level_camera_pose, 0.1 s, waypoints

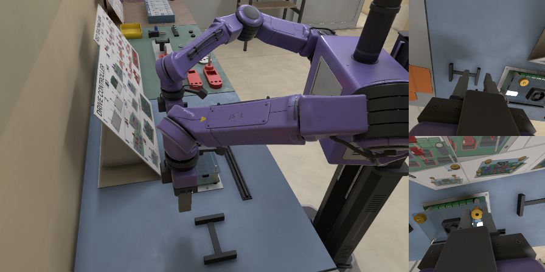R -79 600 756, 0 100 0, -22 0 97, 25. L -34 565 448, 0 100 0, -22 0 98, 36. Base. Camera 696, 2 64 77, 100 -3 0
R480650439500600500478500597025 L491641362500600500478500598036 B500500500

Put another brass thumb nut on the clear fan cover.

R480652439500600500478500597000
